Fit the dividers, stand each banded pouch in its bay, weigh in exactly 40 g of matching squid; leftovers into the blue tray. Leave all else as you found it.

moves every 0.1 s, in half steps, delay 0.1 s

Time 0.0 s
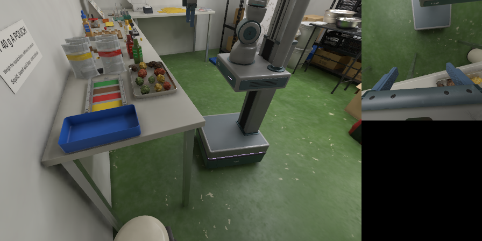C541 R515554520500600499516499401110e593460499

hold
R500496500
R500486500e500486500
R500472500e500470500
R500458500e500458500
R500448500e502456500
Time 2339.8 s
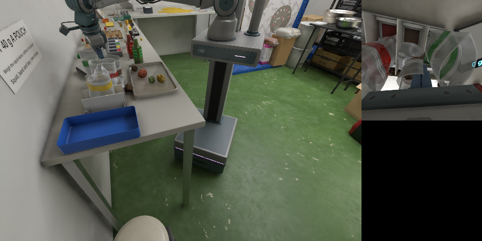C541 R417574427498599516441486579000e461511495

hold
hold
hold
hold
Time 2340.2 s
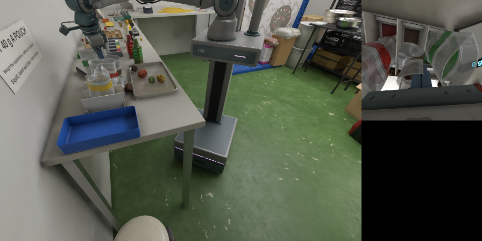C541 R417574427498599516441486579000e461511495

hold
hold
hold
hold
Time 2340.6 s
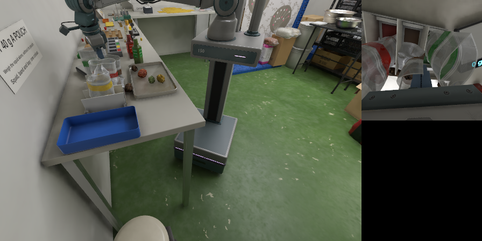C541 R417574427498599516441486579000e461511495

hold
hold
hold
hold
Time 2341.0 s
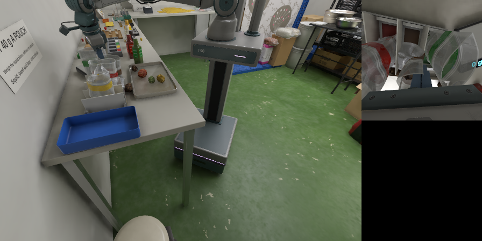C541 R417574427498599516441486579000e461511495

hold
hold
hold
hold
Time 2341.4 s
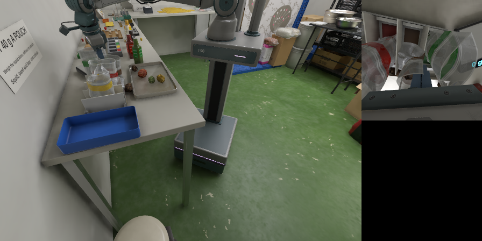C541 R417574427498599516441486579000e461511495

hold
hold
hold
hold
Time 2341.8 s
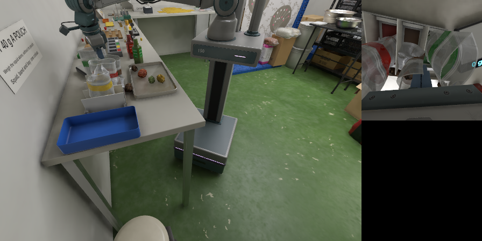C541 R417574427498599516441486579000e461511495

R501504497
R501506497
R501506497
hold
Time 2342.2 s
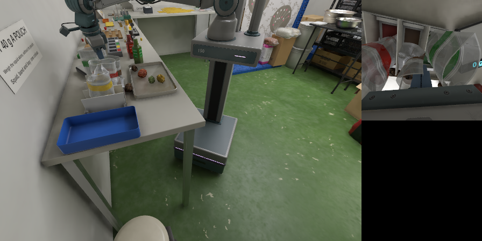C541 R417575427498599516441486579000e461511495

hold
hold
hold
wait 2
R497498503500498500512
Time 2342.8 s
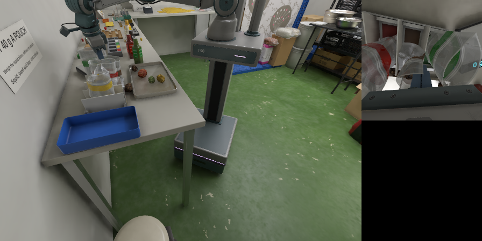C541 R417575427498599516441486579000e461511495

R495498509
R495498509500500500500
R497498503500502500506
R498498501
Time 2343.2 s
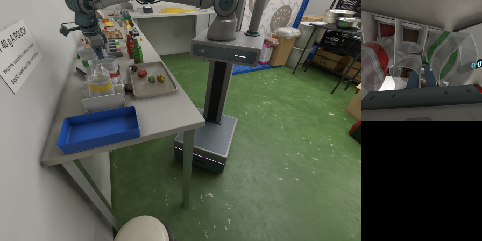C541 R416574428498599516440486579018e461511495

R501498502500500500504
R502500504
R502500504
R503500503
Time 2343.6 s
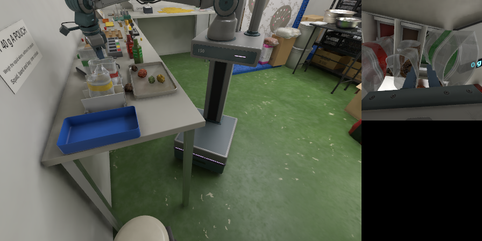C541 R416574429498599516440486579023e461511496

R504498500
hold
R502500499
hold
